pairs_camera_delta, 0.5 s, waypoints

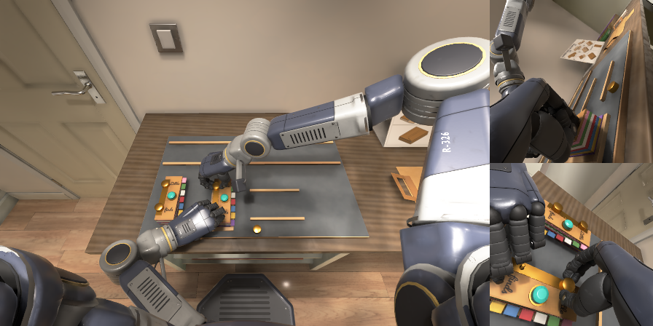R -86 67 596, 0 58 81, -99 -11 8, 16, tips 16 32 124, 23 62 125, 6 63 125, -10 43 56, -22 42 51. L -69 152 547, 40 1 92, -77 55 33, 0, tips 21 -44 81, 17 -50 125, 6 -44 74, -10 -40 66, -22 -39 59. Base. Head 0 54. Camera 1478, 0 -59 -81

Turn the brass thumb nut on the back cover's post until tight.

R: position x=+1 y=+0 z=+0 rotation rx=-0.4 ry=+11.7 rz=+15.3 grip=-14 thumb thumb_x=+0 thumb_y=+5 thumb_z=-1 index index_x=-1 index_y=-2 index_z=-1 middle middle_x=+0 middle_y=-6 middle_z=-2 ring ring_x=+0 ring_y=+1 ring_z=+0 little little_x=+1 little_y=-1 little_z=+1 | L: position x=+1 y=+1 z=+2 rotation rx=-0.3 ry=-0.1 rz=+0.1 thumb thumb_x=+1 thumb_y=+0 thumb_z=+1 index index_x=-1 index_y=-2 index_z=+0 middle middle_x=+0 middle_y=+0 middle_z=+0 ring ring_x=+0 ring_y=+0 ring_z=+0 little little_x=+0 little_y=+1 little_z=+1 | base forward=+0 left=+0 turn_left=+0.0
